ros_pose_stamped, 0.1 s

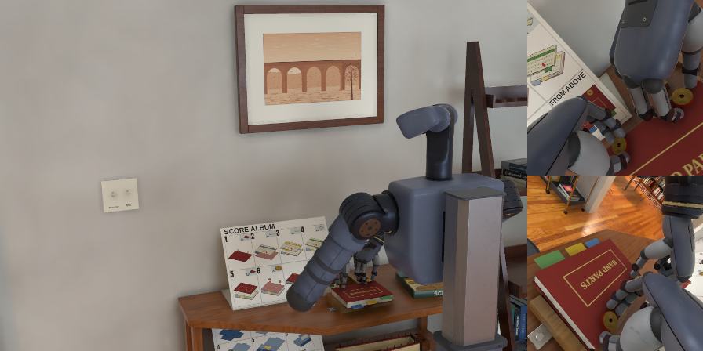R 497 -9 69, 0 0 -100, -33 94 0, 31, tips 15 24 124, 24 70 126, 6 69 125, -10 40 66, -21 39 59. L 493 100 69, 0 0 -100, -100 5 0, 17, tips 15 -30 124, 24 -62 125, 6 -61 125, -10 -40 64, -21 -39 58. Base. Camera -1315 901 886, 94 -27 -20, -28 -96 -3
right_pose: {position: {x: 0.4971, y: -0.0093, z: 0.0690}, orientation: {x: -0.166, y: 0.986, z: -0.001, w: 0.000}}
right_gripper: {position: 0.0306}
right_thumb: {thumb_x: 0.0148, thumb_y: 0.0238, thumb_z: 0.1241}
right_index: {index_x: 0.0236, index_y: 0.0695, index_z: 0.1255}
right_middle: {middle_x: 0.0058, middle_y: 0.0693, middle_z: 0.1254}
right_ring: {ring_x: -0.0100, ring_y: 0.0404, ring_z: 0.0658}
right_little: {little_x: -0.0210, little_y: 0.0392, little_z: 0.0593}
left_pose: {position: {x: 0.4930, y: 0.1002, z: 0.0690}, orientation: {x: 0.688, y: -0.726, z: -0.001, w: 0.000}}
left_gripper: {position: 0.0171}
left_thumb: {thumb_x: 0.0153, thumb_y: -0.0295, thumb_z: 0.1242}
left_index: {index_x: 0.0237, index_y: -0.0617, index_z: 0.1255}
left_middle: {middle_x: 0.0062, middle_y: -0.0615, middle_z: 0.1250}
left_ring: {ring_x: -0.0098, ring_y: -0.0400, ring_z: 0.0641}
left_little: {little_x: -0.0210, little_y: -0.0393, little_z: 0.0579}
base: {forward: 0.0000, left: 0.0000, turn_left: 0.000}

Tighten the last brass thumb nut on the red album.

right_pose: {position: {x: 0.4968, y: -0.0102, z: 0.0688}, orientation: {x: -0.071, y: 0.997, z: -0.001, w: 0.000}}
right_thumb: {thumb_x: 0.0150, thumb_y: 0.0238, thumb_z: 0.1242}
right_middle: {middle_x: 0.0058, middle_y: 0.0693, middle_z: 0.1253}
right_ring: {ring_x: -0.0103, ring_y: 0.0407, ring_z: 0.0650}
right_little: {little_x: -0.0216, little_y: 0.0392, little_z: 0.0597}
left_pose: {position: {x: 0.4931, y: 0.1002, z: 0.0689}, orientation: {x: 0.618, y: -0.786, z: -0.001, w: 0.000}}
left_gripper: {position: 0.0021}
left_thumb: {thumb_x: 0.0163, thumb_y: -0.0455, thumb_z: 0.1192}
left_index: {index_x: 0.0227, index_y: -0.0517, index_z: 0.1225}
left_middle: {middle_x: 0.0063, middle_y: -0.0545, middle_z: 0.1220}
left_ring: {ring_x: -0.0098, ring_y: -0.0399, ring_z: 0.0611}
left_little: {little_x: -0.0204, little_y: -0.0393, little_z: 0.0559}
base: {forward: -0.0001, left: 0.0000, turn_left: 0.000}
